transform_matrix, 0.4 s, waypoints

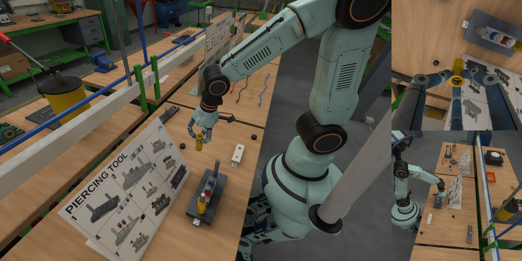R 379 96 212, 16 -5 -99, 22 98 -1, 24, tips 0 -19 146, 18 10 146, -18 10 147. Base. Camera 219 599 704, 25 -71 -66, -93 -37 4
matrix: -0.963 0.220 0.159 0.379 0.214 0.975 -0.050 0.096 -0.166 -0.014 -0.986 0.212; gripper: 0.024; thumb: 0.000 -0.019 0.146; index: 0.018 0.010 0.146; middle: -0.018 0.010 0.147
base: 0.000 0.000 0.000

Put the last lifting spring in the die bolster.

matrix: -0.951 0.276 0.135 0.298 0.272 0.961 -0.054 0.124 -0.145 -0.014 -0.989 0.233; gripper: 0.009; thumb: 0.000 -0.007 0.140; index: 0.001 0.001 0.137; middle: -0.002 0.000 0.138
